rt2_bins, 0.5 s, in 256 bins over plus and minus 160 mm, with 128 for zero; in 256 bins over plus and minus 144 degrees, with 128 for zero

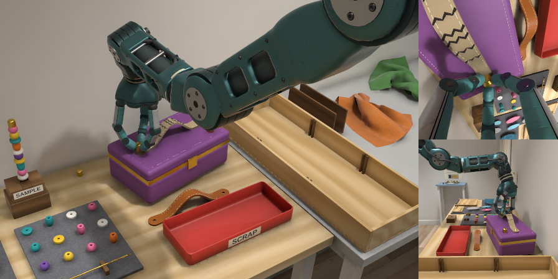R 590 -133 119, -10 17 -98, -49 85 19, 12, tips 0 -15 152, 13 7 151, -12 7 152. Base. Camera -95 508 754, 51 -66 -56, -78 -63 3

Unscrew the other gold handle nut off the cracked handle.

0 129 128 130 128 128 130 255 128 119 132 139 135 135 117 135 136 128 128 128
